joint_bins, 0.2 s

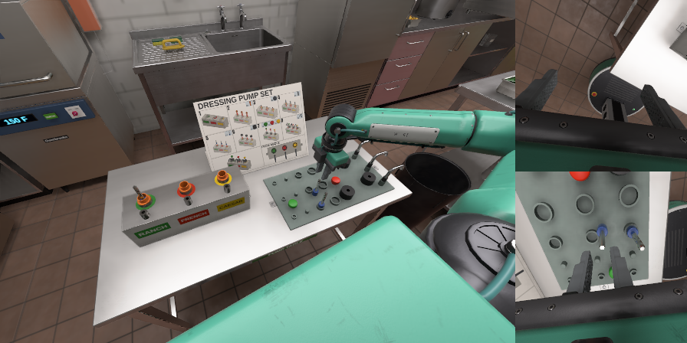R joints 82 84 -96 121 -98 78 -48, 433 -442 125, 1 0 -100, -100 9 -1, 24. L joints 95 78 -85 122 96 -98 60, 449 391 276, 0 0 -100, 26 -97 0, 110. Torso joints 670. Base. Head -27 48. Camera 123 -36 651, 59 -30 -75, -46 -89 0

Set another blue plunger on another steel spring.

122 126 125 126 122 120 129 56 128 128 128 128 128 128 128 255 128 128 128 128 128 128
